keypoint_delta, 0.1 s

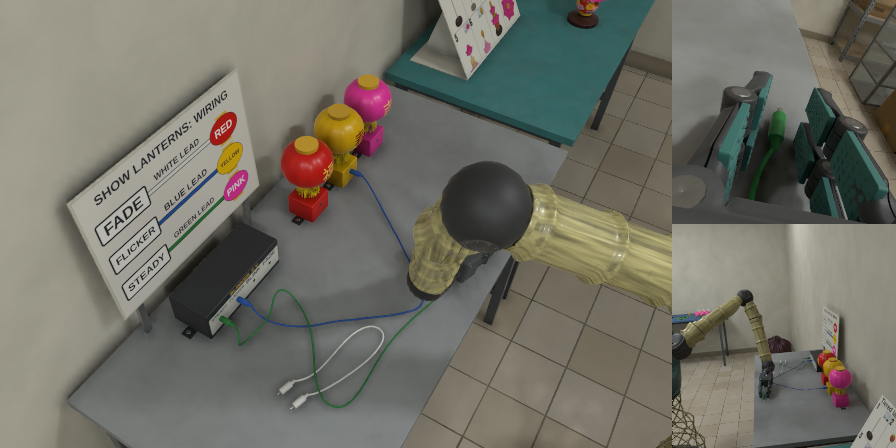R 341 1112 935, 64 32 70, 74 0 -68, 30. Base. Camera 1142, 1 75 66, 100 -1 0

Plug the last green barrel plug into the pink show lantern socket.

R500501501499501499499501499 B500500500
